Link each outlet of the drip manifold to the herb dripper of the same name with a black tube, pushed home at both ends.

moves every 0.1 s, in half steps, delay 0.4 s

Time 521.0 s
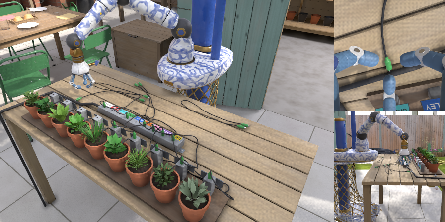C536 R391666543501600500509500400032t500476633i521512633m479512633e448560581

R508530511
R509534513
R507530510501500502500
R503516505
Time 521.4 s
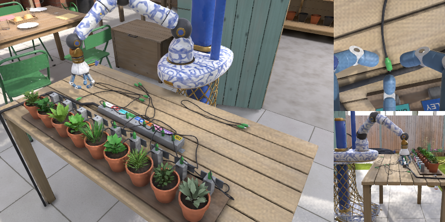C536 R391667543501600500509500400032t500476633i521512633m479512633e447560582

R501504502
hold
hold
R495502496500504500500
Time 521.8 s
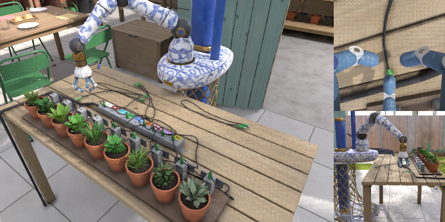C536 R393673545500600500509500400032t500476633i521512633m479512633e447562582

R488502494500508500500
R483504490500518500500
R480506490498528501500
R481508491498534501500
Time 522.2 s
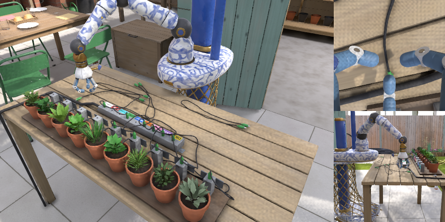C536 R393674545500600500509500400032t500476633i521512633m479512633e446562582

R484510492500534500500
R487514492500534500500
R488518494500534500500
R489524495500530500500
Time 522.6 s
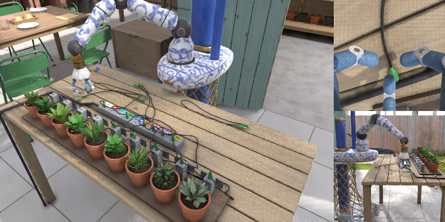C536 R389675544500600500496500400032t500476633i521512633m479512633e445565580

R491528494500526500500
R495524496500516500500
R497516500
hold
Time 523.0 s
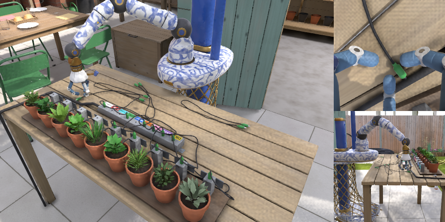C536 R386678542500600500470500405032t500476633i521512633m479512633e443568576

hold
Rt500502500i498499500m502499500
Rt500504500i496498500m504498500
hold
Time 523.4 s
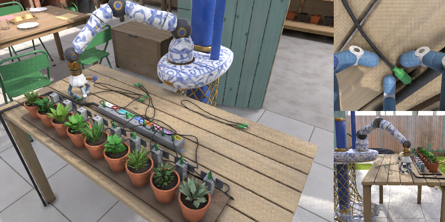C536 R385683541500600500458501409032t500476632i521512632m479512632e442572574

Rt500504500i496498500m504498500
Ri496498500m504498500
Rt500503500i496498500m504498500
Rt500503500i496498500m504498500
Rt500503501i496498501m504498501
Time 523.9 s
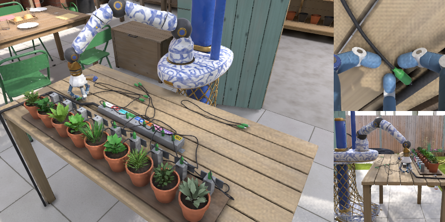C536 R385683541500600500458500409025t500480632i517510632m482510632e442572574

R500502500t500503501i497498501m504498501
Rt500504500i496497500m504497500
Rt500504500i500499500m504497500
Rt500505500i501500500m505497500
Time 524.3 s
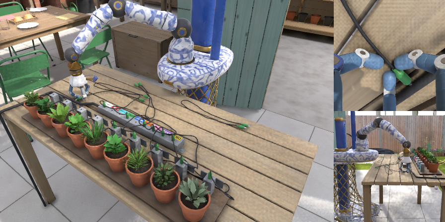C536 R385683541500600500458500409015t500484632i512508632m487508632e442572574

Rt500505500m501500500
Rt500505500
Rt500505500m499501500
Rt500505500
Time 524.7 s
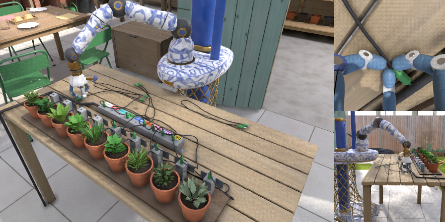C536 R385683541500600500458500409008t500487633i511506633m490505633e442572574

Rt500505500
Rt500505500
Rt500505500
Rt500501499i498498499m502499499
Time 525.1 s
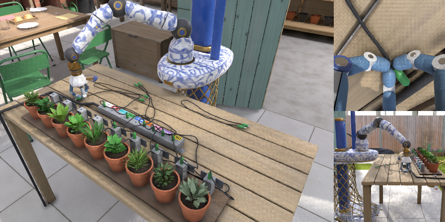C536 R385683542500600500458500409005t500493633i512507633m491505633e442572574

Rt500503497i495496497m505496497
Rt500505496i492494495m508495495
Rt500506496i492494495m508495495
R500494500
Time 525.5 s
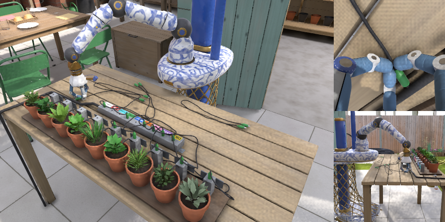C536 R385683542500600500458500409004t500496633i512508633m491506633e442572574

R500484500
R501472502t500505497i494496496m507496496
R502462503t500503498i497497497m505497497
R505456504i497497498m504498497
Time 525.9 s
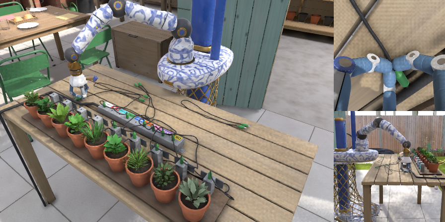C536 R385683541500600500458500409002t500496632i510507632m492505633e442572574

R506458505
R505474504
hold
hold
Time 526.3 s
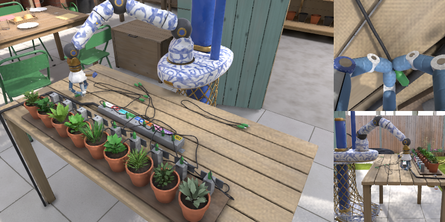C536 R385675542500600500458500409002t500496633i511507633m492505633e444566575

R499480496498496501500
R502456489498488504500
R506440478494464512500
R511436467490440517500e524460540
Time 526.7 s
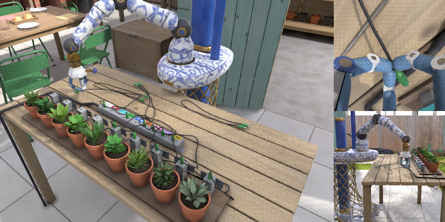C536 R386672542500600500458500409002t500496633i511507633m492505633e445564576

R512438459491428521500e523466545
R509442454493424525500t500504498i496496497m505497497
R511450450495426528500t500504497i495496496m506496496
R511456450498428531500t500505496i494496495m507496495
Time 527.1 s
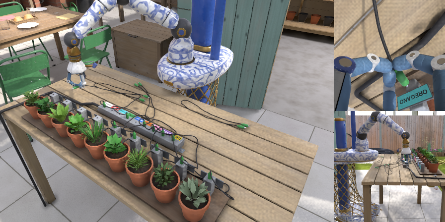C536 R387661537493600495483494402002t500496633i511507633m491505633e450556580

R512460452501428532500i493495495
R513464449503428535500t500506496m507496495
R512468447505430538500
R513470446506430540500
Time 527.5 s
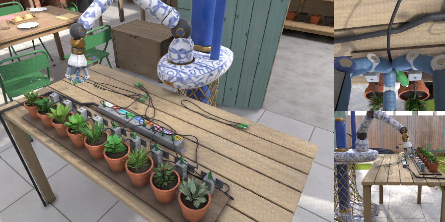C536 R388650528480597484534492406001t500496633i510507633m492504633e454551584

R513472446510432542500
R513476446513434545500
R512480445515438546500
R510484446518440549500e527474451
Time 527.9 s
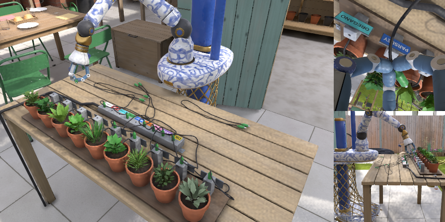C536 R390641515464589471581514444000t500496633i510507633m492504632e459545586

R509488451518446546500e524478451
R513492456519452543500e504496478
R512496455521452546500e477520506
R508498450523450552500
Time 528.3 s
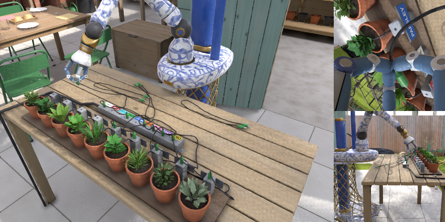C536 R392637504453580462588544484000t500496633i510507633m492504632e463541581

R506502447526450557500
R510510446529452561500
R510524449530456559500
R509540451530460559500
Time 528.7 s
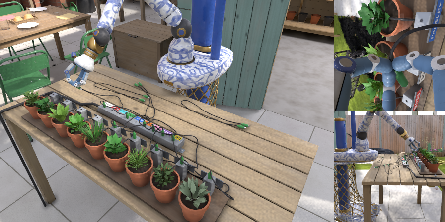C536 R394636493444569454566571525000t500496633i510507633m492504632e463540576

R508548460524470547500
R505544477511486522500
R503532493502496506500t500505497i494495496m506497496
R500516500t500503498i496496498m504498498
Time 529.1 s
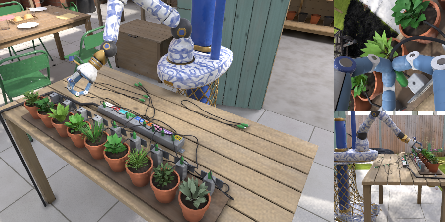C536 R396641480433551446510578561000t500496633i510507633m492504632e453552571

Ri497497498
hold
hold
R501500502
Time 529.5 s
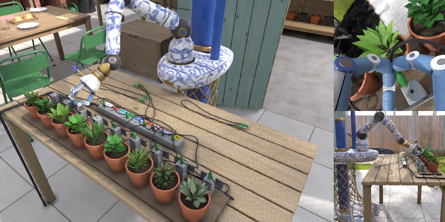C536 R397648477432547443498576565001t500496633i510507633m492504632e449559567

R503500505
R504502509
R504504509
R505508506
R504510502
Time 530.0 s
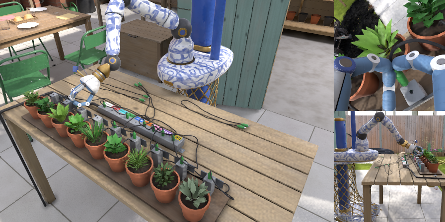C536 R397648477432547444498576565001t500496633i510507633m492504633e449559567

R501510502
R500508500
R500508497
R500508497
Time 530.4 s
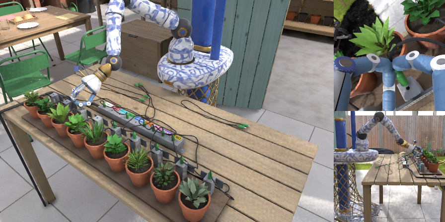C536 R398649479432547444498576565001t500496633i510507633m492504633e449559568

R500508497
R500508497
R500508497
R502508499i496497497
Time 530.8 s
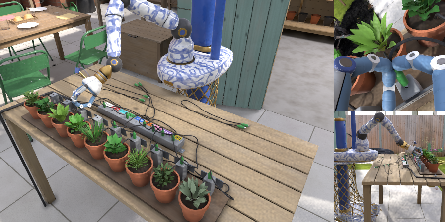C536 R398651478432547444498576565001t500496633i510507633m492504633e448561568

R501498502t500505497m505498497
Ri495497496m506498496
hold
hold
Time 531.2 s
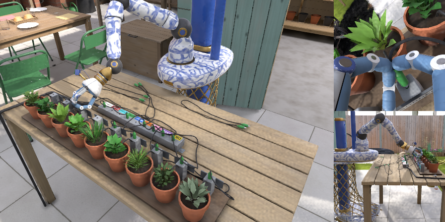C536 R398653478432547444498576565002t500495633i511506633m492504633e447562567

hold
hold
R501502502t500503498i496497497m504498498
hold
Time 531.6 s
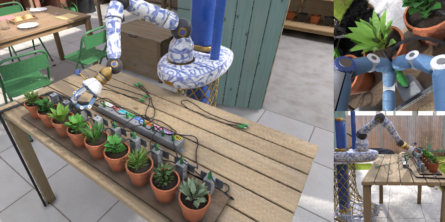C536 R398652478432547444498576565001t500496633i511507633m492504632e447562567

Rt500504497
Rt500505497m505498497
Rt500505496i494497496m506497496
Rt500506496i493496495
R501502502502500499500m507497495
R502504503509500489500i494496495m506497496
R504504502519498479500t500505497i495497496m505498497
R507502503523498474500
R508502504525496473500t500504497i496498497m504499497
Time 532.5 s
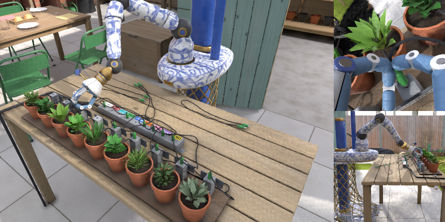C536 R398652478432547444498575566001t500496633i511506633m492503632e447562567

R507506507526494471500
R509508506525494473500t500504498i496500498m503499498
R510510503520494476500
R506502498514494482500
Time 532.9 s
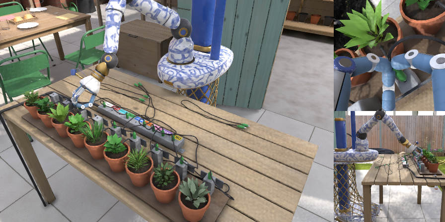C536 R399653479443566451509564576001t500495634i511504633m492503632e455551561

R502496496514494485500
R502498499517494483500
R505502504522490479500t500504497
R506504505528488477500
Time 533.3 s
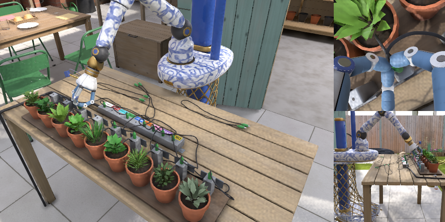C536 R401654480458581459514550585003t500495634i514502632m491503632e473544539

R505508504530486476500
R504510502530484476500
R501512502528484477500
R501514502529482479500
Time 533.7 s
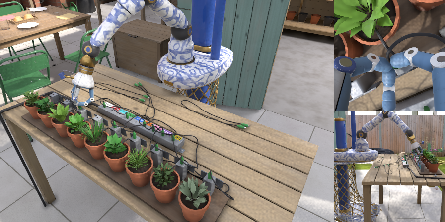C536 R402653480471590468514537592002t500495634i513503632m492504633e481548527

R501516502532480479500
R500516503524486485500
R501516504511494492500
hold
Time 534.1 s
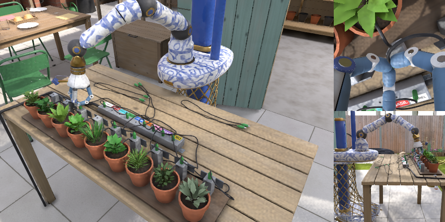C536 R403654481489598486508515599003t500495633i514502632m492504632e479558520

hold
hold
hold
hold
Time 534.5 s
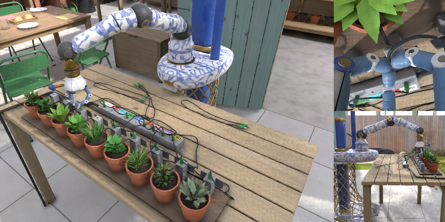C536 R403654481498600498500502600003t500495633i514503631m492504632e474568517

hold
hold
R503514508
R504516509t500508495i489499496m509496494
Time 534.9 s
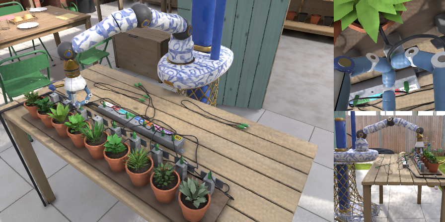C536 R403654481498600498500502600003t500495633i514503631m492504632e474568517

R504518509t500513490i483495490m515492488
R503522508t500518486i477492484m521489481
R502524506t500518486
R499526506
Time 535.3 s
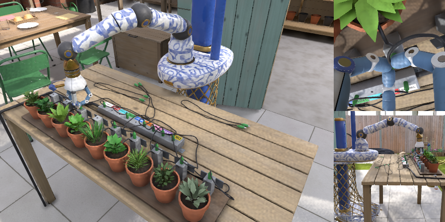C536 R403655482498600498500502600003t500495633i514503631m492504632e474567517

R499526506t500513491i484494489m517491486
R499526506t500510493i487496492m514492490
R499526506t500508495i490497495m511494493
Rt500505497i493499498m508496496
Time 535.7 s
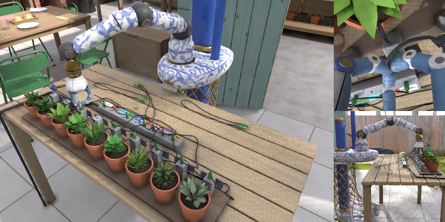C536 R404655482498600498500502600000t500498631i510502629m493504631e474567517

Rt500503500i496501501m505498499
R500520507
Ri497501501m505499499
R499514506t500498500i500503502m501501500
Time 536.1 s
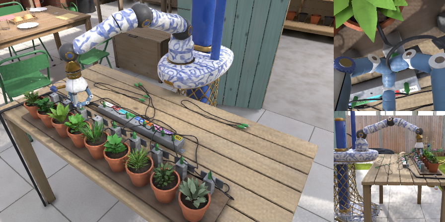C536 R403656482498600498500502600000t500497631i510502629m492503631e474568517

R501510504t500488501i506507503m493506501
R501504504t500482500i511509503m488509501
R501498502t500484500i512510504
R501494502i511511505
R500494500i504508502
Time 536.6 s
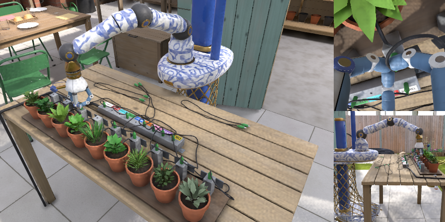C536 R403657482499600498500502600002t500494632i511501629m491503631e474568517

R501490502i500503501
R503486505i498500500
R507480510
R511474512
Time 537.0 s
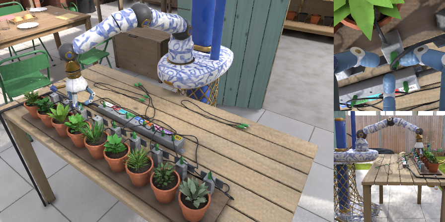C536 R404656482499600499500501600032t500477632i523512633m480512633e474567517

R513468515500494500500
R514466519500482500500
R517468524500456500500
R520468528501432502500
